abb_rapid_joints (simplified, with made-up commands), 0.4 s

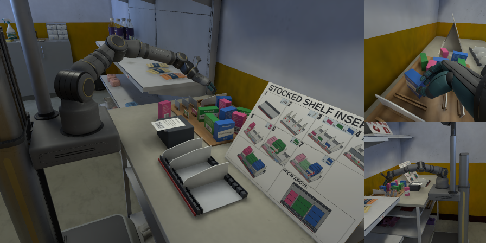R joints -51 66 -56 66 -1 45 135, 677 92 114, 68 2 -73, 0 -100 -4, 14, tips 13 26 105, 18 53 105, 3 53 106. Torso joints 531. Base. Camera 45 -867 495, 39 81 -44, 90 -43 3
MoveAbsJ [-50.9,66.2,-56.2,65.7,-0.9,44.6,134.7], v10, fine, tool0;
g_MoveTo 13.9;
Set_thumb [12.7,26.4,104.5];
Set_index [18.1,52.8,104.9];
Set_middle [3.5,53.2,105.6];
Set_torso [530.8];
Set_base [0.0,0.0,0.0];

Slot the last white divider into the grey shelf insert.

MoveAbsJ [-43.5,80.2,-56.1,39.7,-0.4,55.2,141.7], v300, fine, tool0;
g_MoveTo 14.0;
Set_thumb [12.7,25.8,104.5];
Set_index [18.0,52.8,104.9];
Set_middle [3.5,53.4,105.6];
